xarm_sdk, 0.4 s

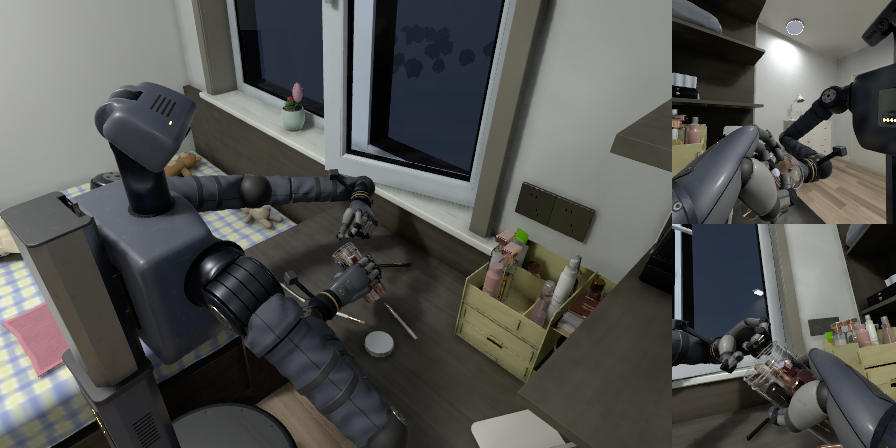R 461 -149 131, 84 41 -36, 54 -55 64, 36, tips 15 21 125, 20 81 127, 4 63 125, -13 76 122, -28 82 109. L 448 -108 197, -85 -16 -50, 22 77 -60, 9, tips 17 -30 106, 18 -64 108, 7 -44 73, -10 -42 62, -21 -38 58. Base. Camera -226 -704 880, 60 55 -57, 68 -74 0
right.set_servo_cartesian([461.1, -149.4, 130.6, 119.0, -42.9, 95.4])
right.set_gripper_position(315)
right.move_thumb(14.6, 21.5, 125.3)
right.move_index(20.2, 80.8, 127.2)
right.move_middle(3.8, 63.3, 125.4)
right.move_ring(-12.6, 76.5, 121.6)
right.move_little(-28.1, 82.3, 108.9)
left.set_servo_cartesian([448.5, -107.8, 197.5, -129.7, -38.2, 127.6])
left.set_gripper_position(80)
left.move_thumb(17.5, -29.9, 106.3)
left.move_index(17.5, -64.2, 107.9)
left.move_middle(6.7, -43.7, 73.1)
left.move_ring(-9.7, -41.9, 62.1)
left.move_little(-21.0, -38.2, 57.6)
base.move(0.0, 0.0, 0.0)

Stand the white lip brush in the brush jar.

right.set_servo_cartesian([465.3, -143.1, 138.2, 118.4, -42.8, 106.6])
right.set_gripper_position(180)
right.move_thumb(14.1, 53.1, 117.7)
right.move_index(20.4, 70.6, 127.3)
right.move_middle(4.1, 53.2, 122.3)
right.move_ring(-12.6, 78.9, 121.4)
right.move_little(-27.7, 74.7, 109.7)
left.set_servo_cartesian([443.3, -76.2, 203.5, -145.9, -34.2, 147.3])
left.set_gripper_position(84)
left.move_thumb(17.6, -30.2, 106.3)
left.move_index(17.7, -63.6, 107.9)
left.move_middle(6.7, -43.9, 73.6)
left.move_ring(-9.7, -41.8, 64.4)
left.move_little(-21.0, -39.3, 59.0)
